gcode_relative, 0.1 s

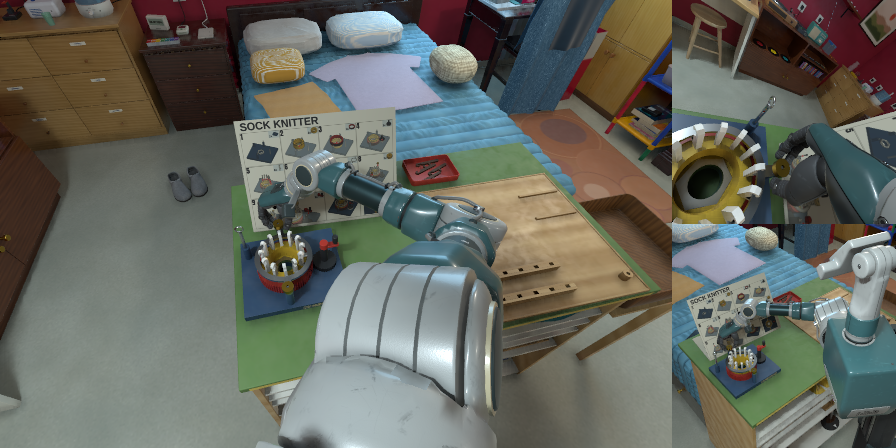R 399 -534 96, 0 0 -100, 100 2 0, 25, tips 15 26 125, 25 66 126, 5 66 126, -10 42 56, -22 41 51. Base. Head -70 50. Camera 77 -79 742, 22 -60 -77, -94 -34 0

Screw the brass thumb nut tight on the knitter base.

G91 G1 X0.5 Y0.6 Z0.7 A0.0 B0.0 C10.3 S31.9
M100 (index) 0.0 -0.9 0.0
M100 (middle) 1.0 -1.1 0.0
M100 (ring) 0.0 0.0 3.0
M100 (little) -1.0 0.0 2.0
